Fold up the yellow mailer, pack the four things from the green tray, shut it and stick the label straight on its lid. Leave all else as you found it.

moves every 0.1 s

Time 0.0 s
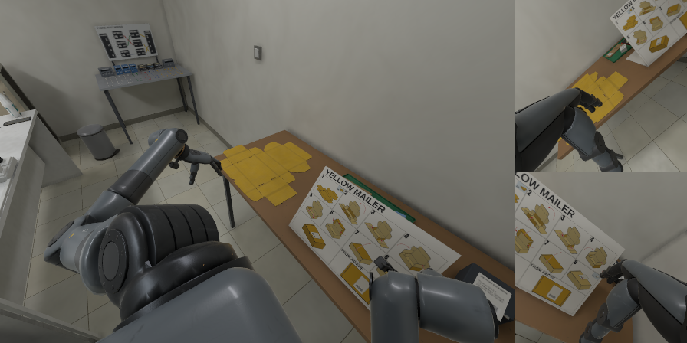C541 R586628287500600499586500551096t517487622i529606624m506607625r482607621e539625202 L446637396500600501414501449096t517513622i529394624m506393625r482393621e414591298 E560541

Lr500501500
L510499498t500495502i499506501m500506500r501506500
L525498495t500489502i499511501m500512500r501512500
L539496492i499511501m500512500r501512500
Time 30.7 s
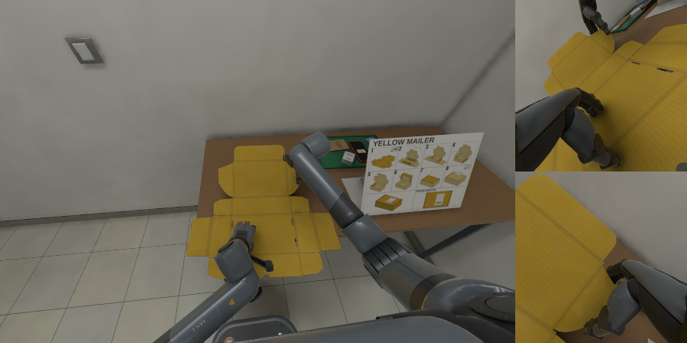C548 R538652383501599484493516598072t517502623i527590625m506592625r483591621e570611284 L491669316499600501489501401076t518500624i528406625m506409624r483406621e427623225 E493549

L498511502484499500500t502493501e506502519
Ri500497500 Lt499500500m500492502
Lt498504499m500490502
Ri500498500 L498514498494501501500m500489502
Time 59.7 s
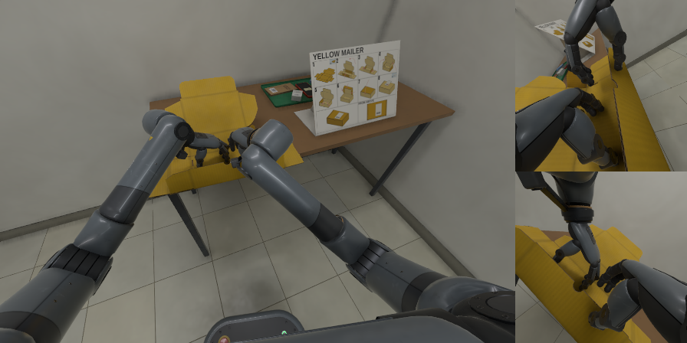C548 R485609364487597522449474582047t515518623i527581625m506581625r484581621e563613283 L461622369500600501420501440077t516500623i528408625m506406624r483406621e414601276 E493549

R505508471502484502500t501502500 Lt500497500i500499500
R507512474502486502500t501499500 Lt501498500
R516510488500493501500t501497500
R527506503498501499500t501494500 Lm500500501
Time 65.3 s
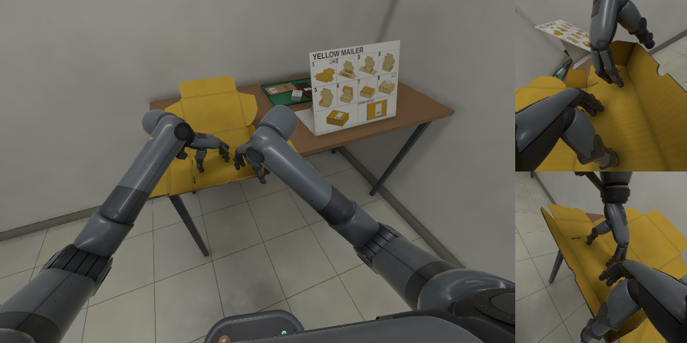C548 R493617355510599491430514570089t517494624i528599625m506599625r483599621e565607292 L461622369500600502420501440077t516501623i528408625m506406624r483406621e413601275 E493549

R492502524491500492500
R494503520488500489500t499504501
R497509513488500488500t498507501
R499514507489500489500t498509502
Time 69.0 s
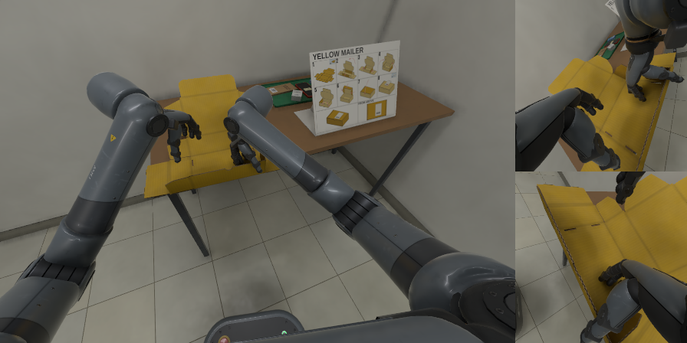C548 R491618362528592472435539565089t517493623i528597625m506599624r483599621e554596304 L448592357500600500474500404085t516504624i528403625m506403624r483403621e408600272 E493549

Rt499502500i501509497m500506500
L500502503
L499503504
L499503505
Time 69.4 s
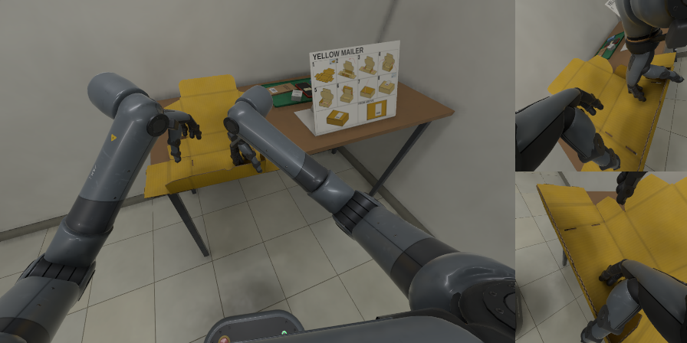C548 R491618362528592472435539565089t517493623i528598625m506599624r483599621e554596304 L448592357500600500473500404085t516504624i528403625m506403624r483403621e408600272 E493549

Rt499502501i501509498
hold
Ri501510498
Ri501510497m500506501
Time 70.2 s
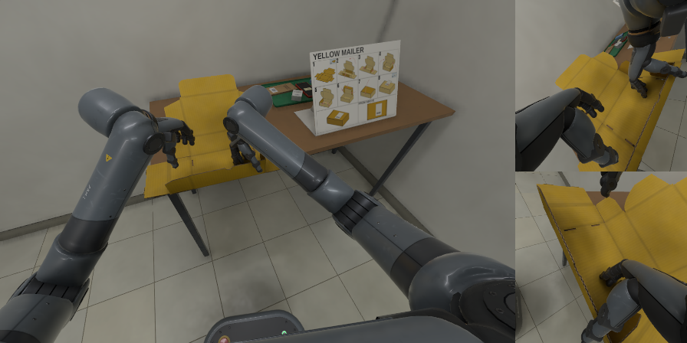C548 R491618362528592473435539565089t516494624i529602625m506598625r483597621e554596304 L444595351501600508484508402068t517495624i527411625m506412624r484412621e406604265 E493549

Rt501518503i499490502m500496500 L481513469510485499500t500493500i500505500m500502500r500505500
R503509499t501513502i500493501m500498500 L484521475509486499500t501493500i500504500m500502500r500505500
Rt501506501i500495501r500498500 L488530482507489499500t500501500i500501500m500501500r500501500
R503510499t500499500i500500499 L494536493504494500500t500497500i500504500m500505500r500503500
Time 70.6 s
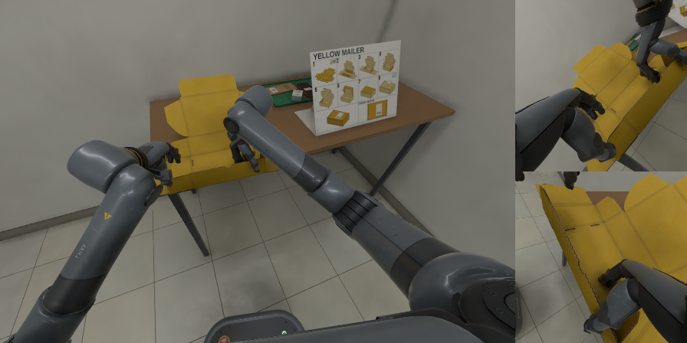C548 R491618362528592472435539565073t517505626i528595627m506595625r483594621e554596304 L438604341500598520502520402058t517490624i527416625m506415624r484417621e405612243 E493549

Rt500496499i500502499m500501500 L499536505t500490500i500506500m500503500r500502500
R503510499t500495499i500503499 L498525517500499500500t500500499i500501500m500501500r500501500
Rt500496499i501504498m500502500 L494510526499498500500t500496500i500503500m500502500r500501500
Rt500497499 L496501532497498500500t500504500i500499500m500501500
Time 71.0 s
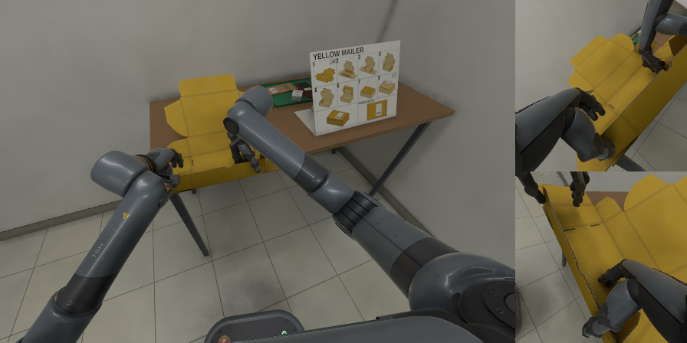C548 R491618362528592473435539565079t517500625i528594627m506595625r483593621e554596304 L436612349499598520504520402051t517486623i527419625m506418624r484418621e407614241 E493549

R503511499t499497499 L503500534494497500500
Rt500497500m500503500r499506500 L511502533490497497500
L518503530487497495500
Rt500498500 L524503523485497493500
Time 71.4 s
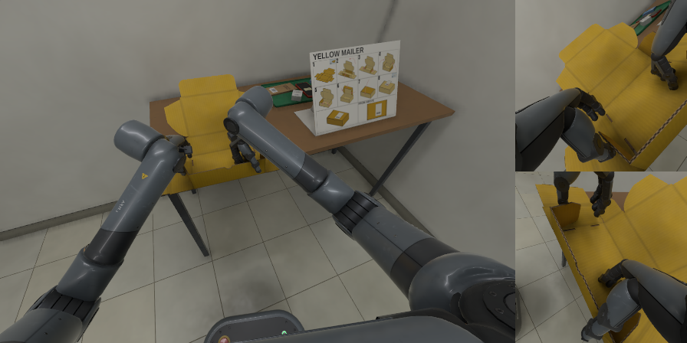C548 R491618362528592473435539565083t517496624i528594627m506595625r483598621e554596304 L442613361503600504509504400054t516489624i527419625m506419625r484419621e411610259 E493549

Rt500501500m500501500r500495500 L528503516486497492500t501498500
Rt500503500 L528504507487499492500
L527505499488500493500t501498500
Rt500502500 L522504493492501495500t501498500
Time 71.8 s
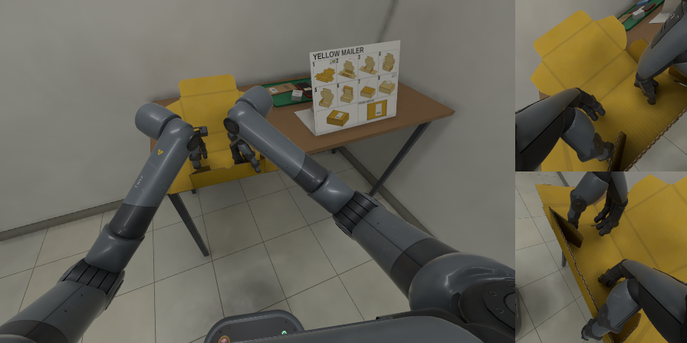C548 R490618362527592473435539565081t517497624i528594627m506595625r483593621e554596304 L454614361515598485509484402052t516487624i527419625m506419625r484419621e419607271 E493549

Rt499500500 L517503490
L506495497t502499500
L495485507t502500500
L491473512t501501500
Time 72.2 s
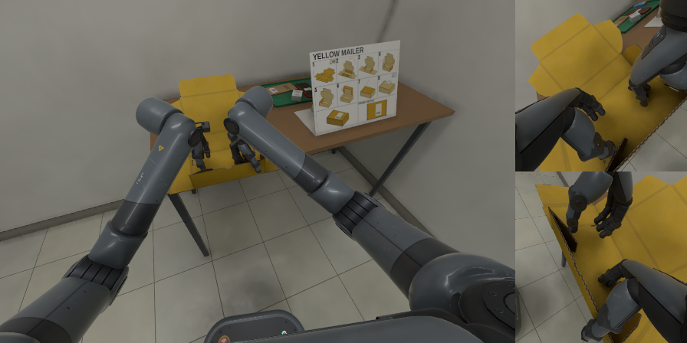C548 R490618362527592473435539566083t517496624i528594627m506595625r483593621e555596304 L455610361516598484509483402051t518486624i527419625m506419625r484419621e421607273 E493549

L491465510t500502500
Ri501505498 L483470506501499501500
L472484501502498501500t499501500
L461491497502497501500
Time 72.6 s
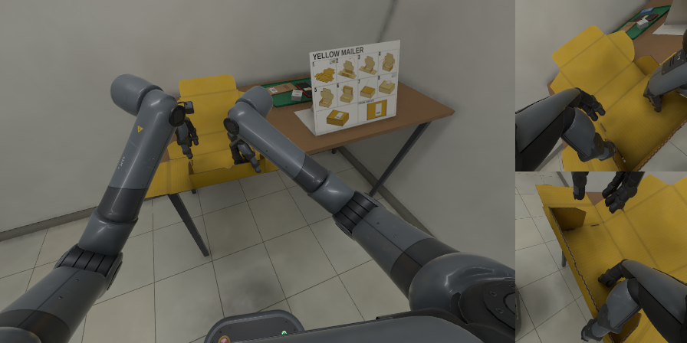C548 R490618362527592473435539565082t517496624i528594627m506595625r483593621e554596304 L446599362515598487511485402052t517487624i527419625m506419625r484419621e418602277 E493549

L455491496502497502500
L454491496503497502500
L455491496503498502500
L458491496503498502500
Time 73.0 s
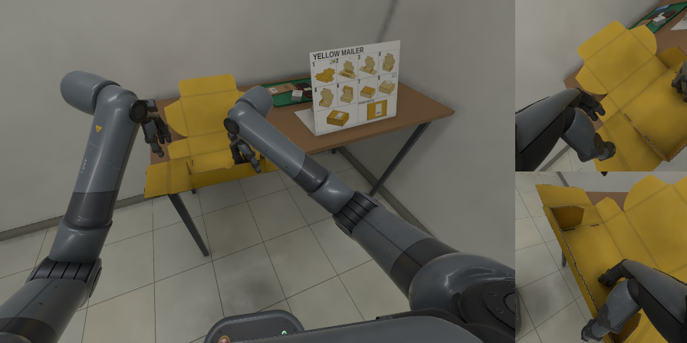C548 R490618362527592473435539566082t517496624i528594627m506595625r483593621e555596304 L427594359513599492515490402052t517487624i527419625m506419625r484419621e410602272 E493549

L462493497502498501500
L467494498502498501500
L473495499501498501500
L483497500
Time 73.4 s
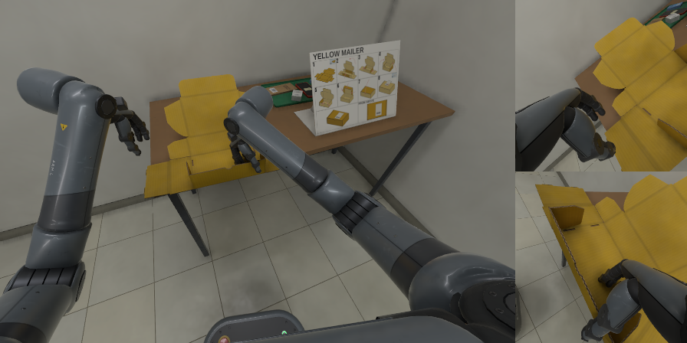C548 R491618362527592473435539566082t517496624i528594627m506595625r483593621e555596304 L414591358512599495518493402052t517487624i527419625m506419625r484419621e405601269 E493549

L493500501
L499502502500500501500
hold
L500502502500500500500
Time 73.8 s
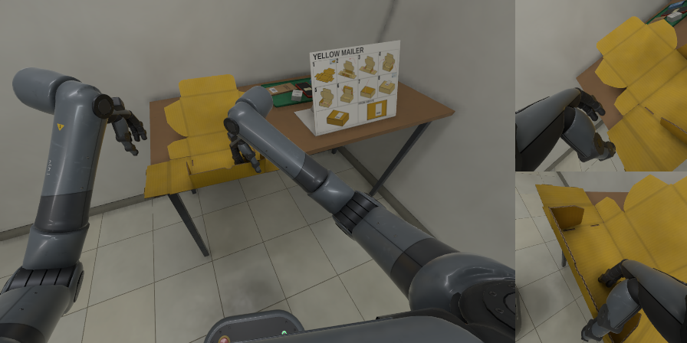C548 R490618362527592473435539566082t517496624i528594627m506595625r483593621e554596304 L413591358511599495518493402052t517487624i527419625m506419625r484419621e405600269 E493549

L501508511500499499500
L501517522499497498500
L502524531499496497500
L502528535499496497500
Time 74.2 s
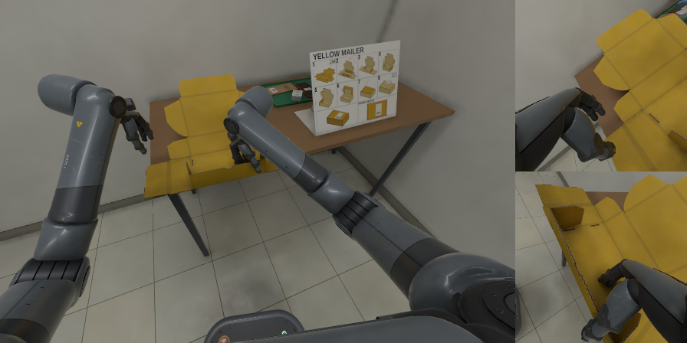C548 R490618362527592473435539566082t517496624i528594627m506596625r483593621e554596304 L413598367515599495522491403052t517487624i527419625m506419625r484419621e407600271 E493549

L503530536499496497500
L503531535500496497500
L508533527500497497500
L512534516500497498500
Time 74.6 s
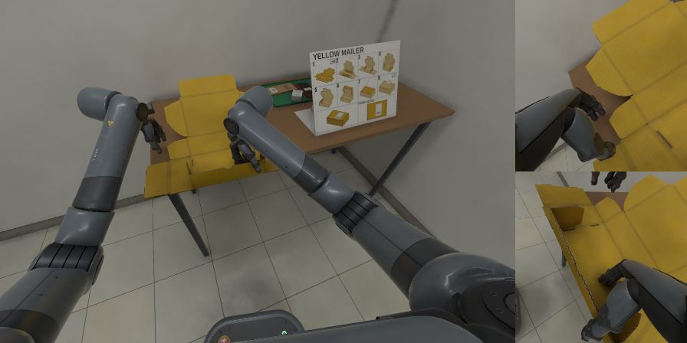C548 R490618362527592473435539565082t517496624i528594627m506595625r483593621e555596304 L416611379519598494526489404052t517487624i527419625m506419625r484419621e411599276 E493549

L515533506
L516529500
L513511492501501500500
L508490484500503500500
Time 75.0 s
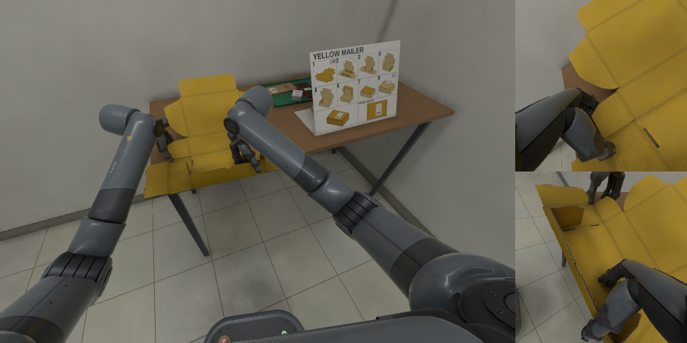C548 R490618362527592473435539565082t517496624i528594627m506595625r483593621e554596304 L422618377520598495526490404052t517487624i527418625m506419625r484419621e414603273 E493549

L511479482500505501500
L520479485500506502500i500501500
L528483492501507503500
L533488498501507504500i500502500
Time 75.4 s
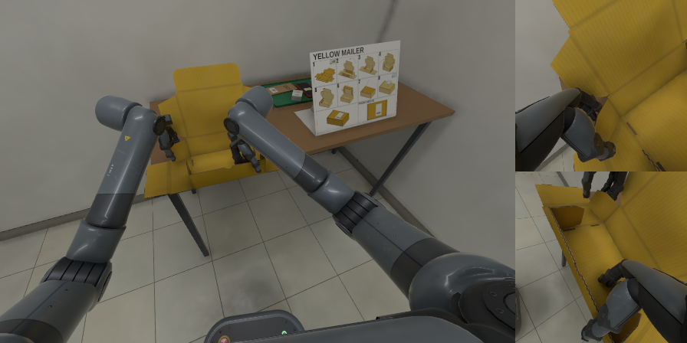C548 R491618362527592473435539566082t517496624i528594627m506595625r483593621e555596304 L430610371515599495518492402052t517487624i527418625m506419625r484419621e414604272 E493549

L535495505501507508500
L536500512500506513500
L532507517500504514500
L526515521501502512500
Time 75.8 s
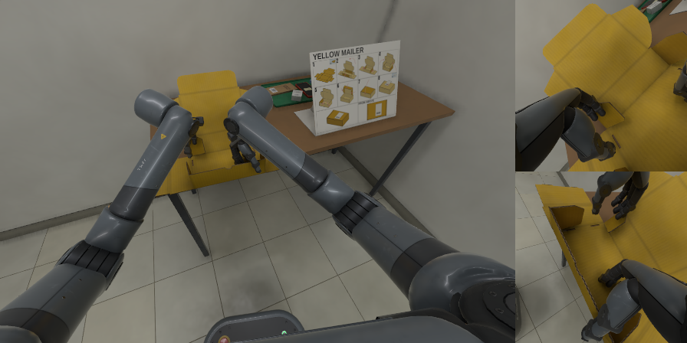C548 R490618362527592473435539566082t517496624i528595627m506596625r483593621e554596304 L443611376497600495512495401051t517487624i527420625m506419625r484419621e418602278 E493549

L516518520501501507500
L508517517i500499499
L502507509
L500492499i500498500
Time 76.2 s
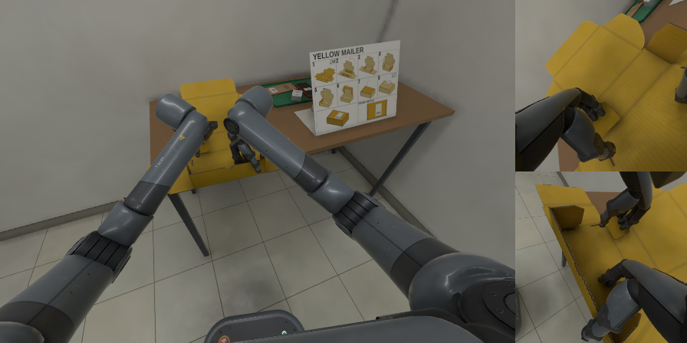C548 R490618362527592473435539565082t517496624i528594627m506595625r483593621e554596304 L447614381493600496512496401051t517487624i527421624m506419624r484419621e422600281 E493549

L498480496
L497474499
L498471501i500499500
L498471500
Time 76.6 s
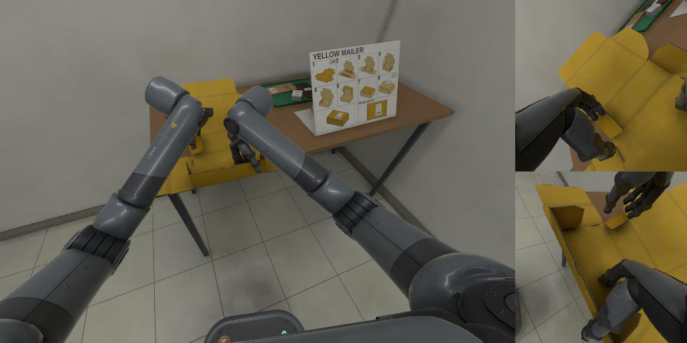C548 R490618362527592473435539565082t517496624i528594627m506596625r483593621e554596304 L446603379493600496512497401052t517487624i527419625m506419624r484419621e421597283 E493549

L499476489500506499500
L502485475500514498500e486506487
L503491466501517497500i500501500
L504492464501518496500
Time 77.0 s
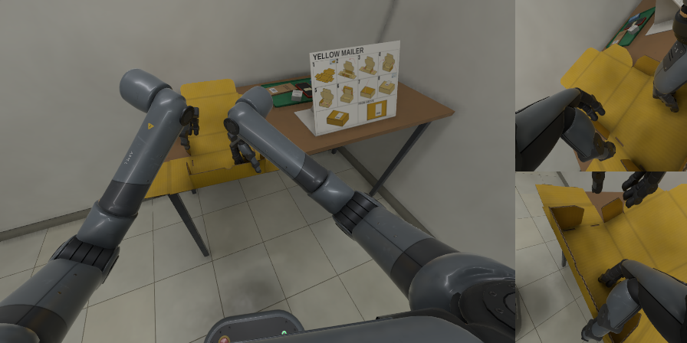C548 R491618362528592473435539566082t517496624i528594627m506596625r483593621e555596304 L447596368496600499493499400052t517487624i527419624m506419624r484419621e417599280 E493549

L504492467500518496500
L503493472500516497500
L502497482500510498500
L501500494499504499500
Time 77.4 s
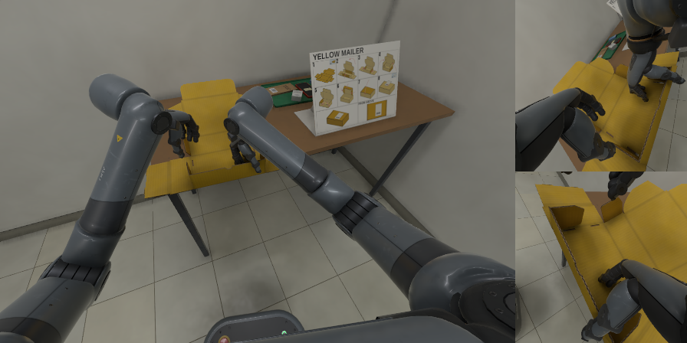C548 R491618362528592473435539566082t517496624i528595627m506596625r483593621e555596304 L448593357500600501474501403052t517487624i527419625m506419624r484419621e414603273 E493549

hold
hold
Lt505506500i501495500m500495500r500495500
Lt515515501i501493501m500484501r499485499
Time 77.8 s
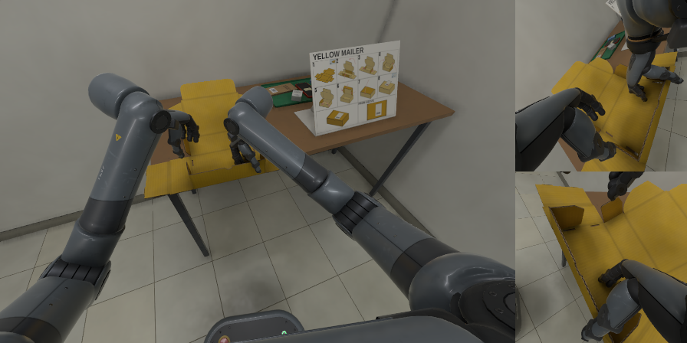C548 R491618362527592473435539566082t517496624i528594627m506596625r483593621e555596304 L448593357500600500474500404057t519490624i527417625m506416625r484416621e414603273 E493549

Lt514521499i501484499r499485499
Lt515524496i502484499m500484500r499485498
Lt515524491i502484497m500484498r499485497
Lt515521489i502485496m500484497r499485496
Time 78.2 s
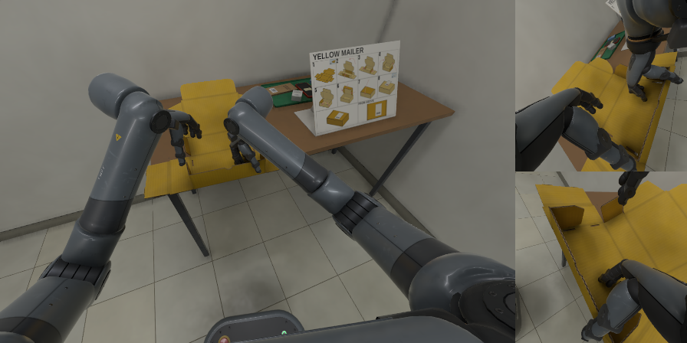C548 R490618362527592473435539566082t517496624i528594627m506596625r483593621e554596304 L448593357500600500474500404096t539518619i529398623m506395625r482396619e414603273 E493549

Lt515517488i502485495m500484496r499485495
Lt515510489i502485494m500484495r499485494
Lt516505491i502486493m500484494r499485493
Lt516501493i502486492m500485493r499486492
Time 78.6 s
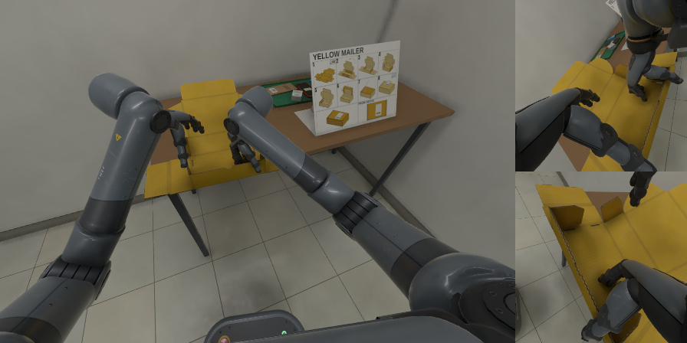C548 R490618362527592473435539566082t517496624i528595627m506596625r483593621e554596304 L448593357500600500474500404096t558531606i531380616m506375619r480377612e414603273 E493549

Lt516499493i501487492m500485492r499487492
Lt515498492i501488491m500488493r499491494
L499502502500501500500t515500490i501491492m500491495r499494496
L496505504501506496500t514498490i501493493m500494497r500495497
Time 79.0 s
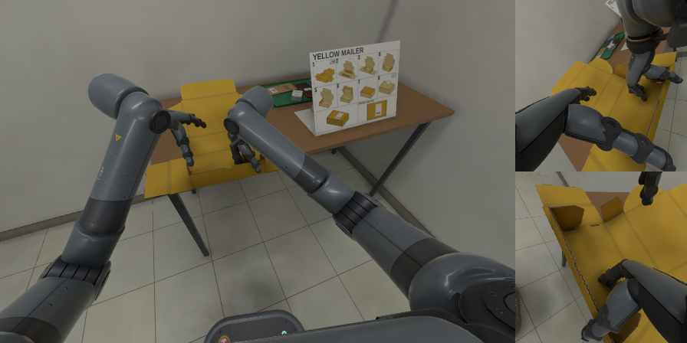C548 R490618362527592473435539565082t517496624i528595627m506596625r483593621e554596304 L448593357501600501472501404096t578529597i532366606m506361611r479366604e413603273 E493549

L493509507503512491500t514497490i501491491m500495497
L492511508504515489500t513496490i501492492m500495498r500497498
L491512508504515489500t513496489m500495497r500497498
L491512508504515489500t512495489m500496498r500497498
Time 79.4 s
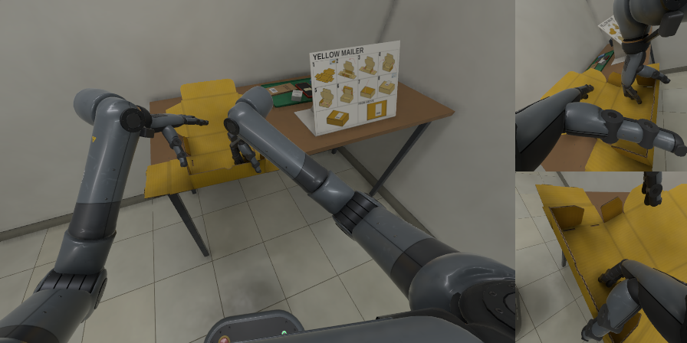C548 R491618362527592473435539566082t517496624i528595627m506596625r483593621e555596304 L445597360517598505453512413096t594524584i533357597m506354607r479362602e413606268 E493549

L492512508504515489500t512495488m500495496r500497498
L492512509504515490500t511495488m500495496r500497498
L492512509503515490500t510495488m500495496r500497498
L491511509503515489500t509494487m500497497r500497497
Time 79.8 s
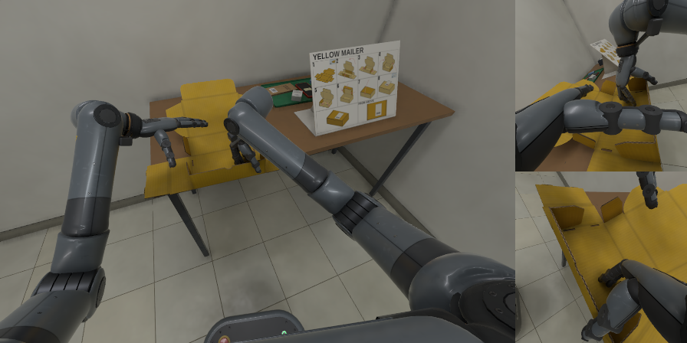C548 R491618362527592473435539566082t517496624i528595627m506596625r483593621e555596304 L442601363533594504437525426096t608517570i533357597m506347602r478358599e412606268 E493549

L491512508504514489500t509494486r500498498
L492512508504514489500t508494486
L492512509503515489500t507493486
L492512510503515490500t506494485
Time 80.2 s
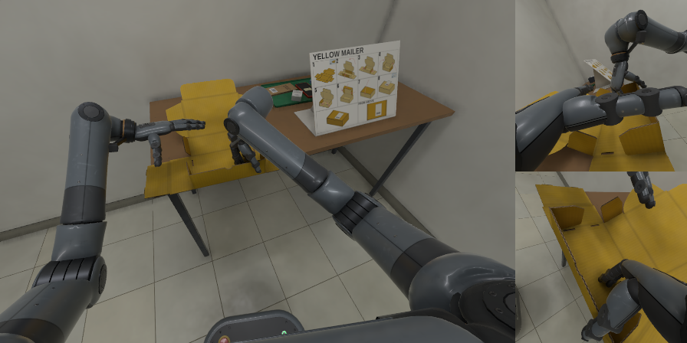C548 R491618362527592473435539566083t517496624i528595627m506596625r483593621e555596304 L439605366549587501428541444096t618509553i533357597m506347601r478356597e413604272 E493549

L492514511503514490500t505494484
L492520517503513491500t504493485
L494526522503511493500t503494486
L497529523502506496500
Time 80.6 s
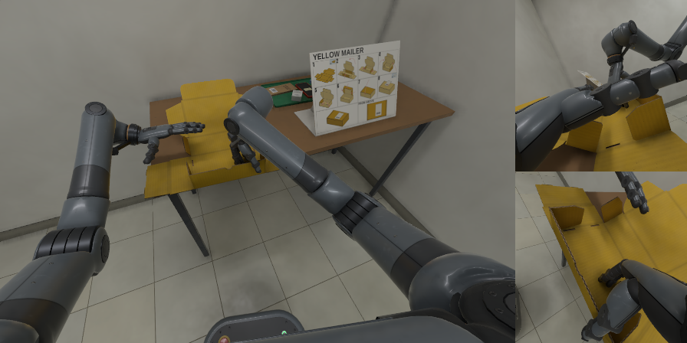C548 R491618362527592473435539566083t517496624i528595627m506596625r483593621e555596304 L437614372559581496425552459096t623501535i533357597m506347601r478356597e414594282 E493549

L499530520
L501528514
R503510499 L502524507
L503514497
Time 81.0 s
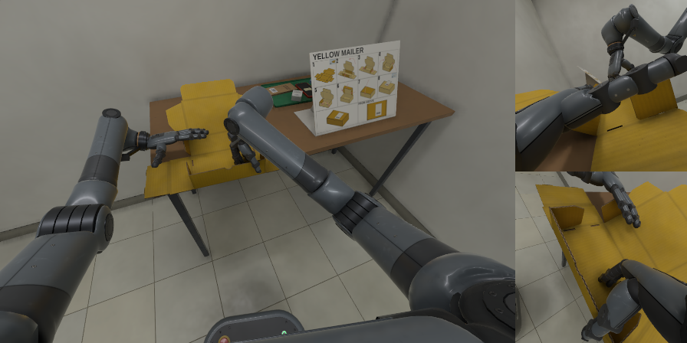C548 R491618362527592473435539565083t517496624i528595627m506596625r483593621e554596304 L438623377559581496425553460096t623500532i533357596m506347601r478356597e416586290 E493549

L504505488i500499498
Ri500504498 L506503483i500497496
L507502482i501496494m500501501
L507502482i500499498m500501502
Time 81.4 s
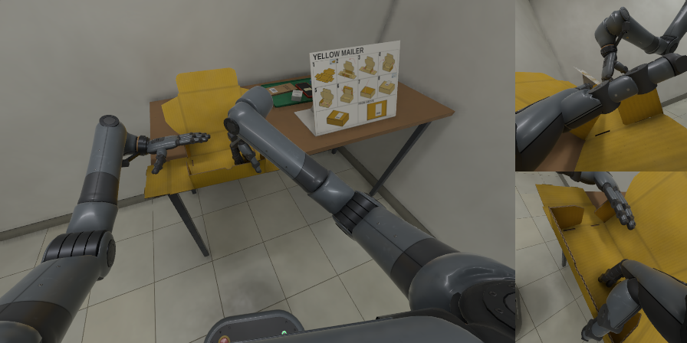C548 R491618362528592473435539565083t517496624i528595627m506596625r483593621e555596304 L440623370558581496425552460096t623500532i534354592m506347601r478356597e416597281 E493549

L508502482i500502502m500502502
L508503482i500503505m500501502
L508505482m500501500
L507507483m500499498r500499500
